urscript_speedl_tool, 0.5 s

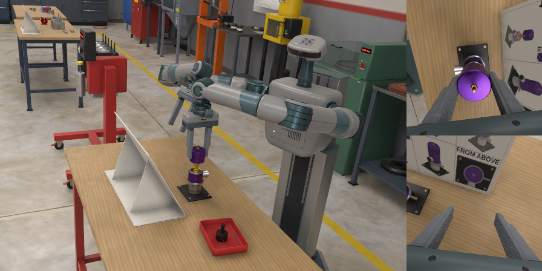R -57 656 1666, -35 90 -26, -59 0 81, 80. L 36 677 1445, 0 100 0, -89 0 -45, 57. Base. Camera 850, 3 38 92, 100 -8 0

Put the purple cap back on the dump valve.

speedl(in_tool([0.000, 0.000, 0.000, 0.00, 0.00, 0.00]), a=5) # right
rq_move(96) # right
speedl(in_tool([-0.006, -0.002, 0.080, 0.00, 0.00, 0.00]), a=5) # left
rq_move(161) # left
set_base([0.000, 0.000, 0.000])
